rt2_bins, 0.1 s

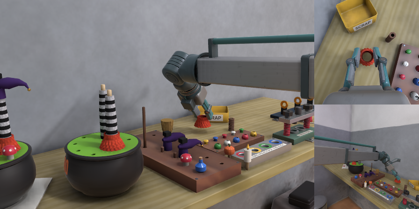R 1097 -151 842, 24 -64 -73, -94 -35 0, 32. Camera 315 629 1152, 77 -59 -24, -61 -79 -3

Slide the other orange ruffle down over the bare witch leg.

0 124 140 141 128 128 128 188
